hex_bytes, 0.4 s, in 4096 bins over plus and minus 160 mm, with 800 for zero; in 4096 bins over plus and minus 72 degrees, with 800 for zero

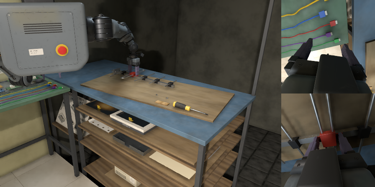R -58 519 1704, 0 100 0, -77 0 64, 62. L -615 477 1491, 0 100 0, 93 0 36, 94. Base. Camera 568, 0 38 93, 100 0 0

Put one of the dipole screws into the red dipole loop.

8107C37007FE807811C41800800800800800800000800800800
